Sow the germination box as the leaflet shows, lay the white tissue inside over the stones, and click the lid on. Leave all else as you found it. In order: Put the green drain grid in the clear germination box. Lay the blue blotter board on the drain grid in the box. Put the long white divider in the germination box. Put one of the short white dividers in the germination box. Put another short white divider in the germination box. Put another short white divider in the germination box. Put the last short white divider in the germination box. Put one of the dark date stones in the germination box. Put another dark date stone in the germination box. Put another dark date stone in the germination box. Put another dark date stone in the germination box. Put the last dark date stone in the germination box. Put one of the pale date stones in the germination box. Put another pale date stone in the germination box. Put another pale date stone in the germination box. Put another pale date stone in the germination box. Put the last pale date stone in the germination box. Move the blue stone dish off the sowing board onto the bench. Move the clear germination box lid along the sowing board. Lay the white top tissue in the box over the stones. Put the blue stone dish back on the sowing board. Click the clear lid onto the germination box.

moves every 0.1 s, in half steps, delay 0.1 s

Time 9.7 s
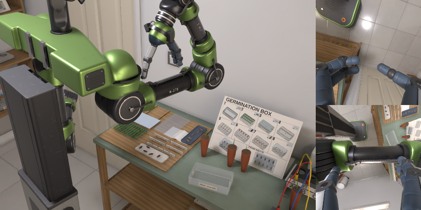C532 R509630517500600500574500568126t500425646i512574647m488574647e550652551 L376792651500600500411500546035t500527629i512475631m488475631e404739557

R498448496e500450500 L500448498e500446502
R498456496e500460500 L500456498e500446502
R498468498e498472500 L500468498e500458502
hold
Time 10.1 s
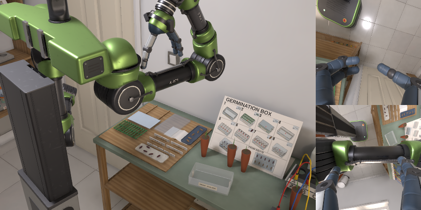C532 R509620517500600500574500568126t500425646i512574647m488574647e550642551 L376782651500600500411500546035t500527629i512475631m488475631e404728557

hold
hold
hold
B502499499
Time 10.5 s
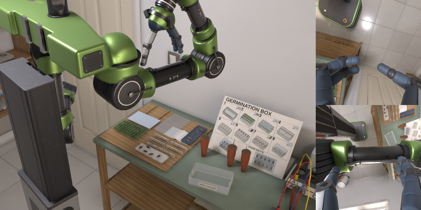C532 R509619517500600500574500568126t500425646i512574647m488574647e550642551 L376781651500600500411500546035t500527629i512475631m488475631e404727557

B510494493
B522486483
B534479474
B543474468
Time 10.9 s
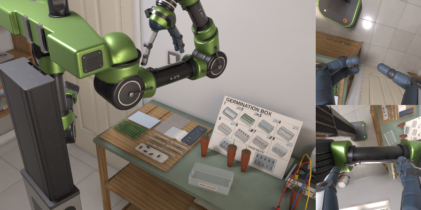C532 R512618516501600500576499565126t500425646i512574647m488574647e560642547 L386781654501600500413501549035t500527629i512475631m488475631e415727560

B547471466
B546471466
B540474470
L488500497 B531481476
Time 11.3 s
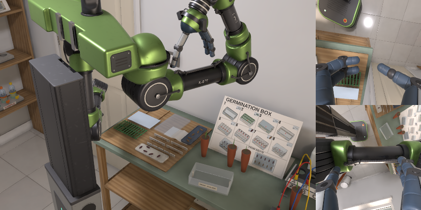C532 R537620512499600500581501558126t500425646i512574647m488574647e579642539 L420781660500600500417500556035t500527629i512475631m488475631e435727563

B518489485
hold
hold
hold
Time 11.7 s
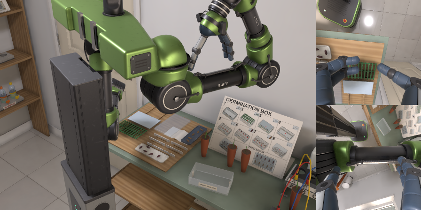C532 R546619507500600500584500554126t500425646i512574647m488574647e590640535 L437781661500600501420499560035t500527629i512475631m488475631e448727564

hold
hold
hold
hold
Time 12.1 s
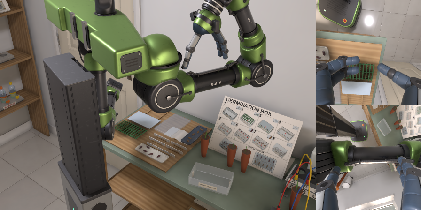C532 R544619508500600500584500555126t500425646i512574647m488574647e590642534 L435781662500600500420500560035t500527629i512475631m488475631e447727565

hold
hold
hold
hold
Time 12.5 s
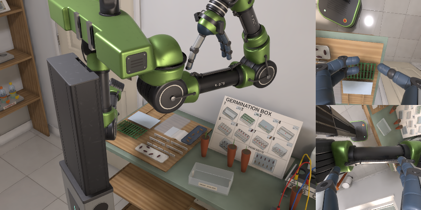C532 R545619508500600500584500555126t500425646i512574647m488574647e590641534 L436781662500600500420500560035t500527629i512475631m488475631e447727565

hold
hold
L519500515
L537504531
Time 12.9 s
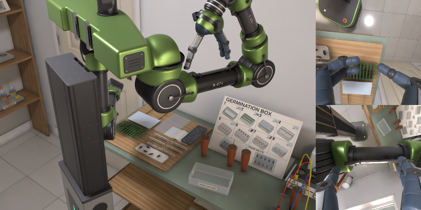C532 R544619508500600500584500555126t500425646i512574647m488574647e590642534 L435781662500600500420500560035t500527629i512475631m488475631e447727565

L567508559
L589512581
L606514596
L610514598
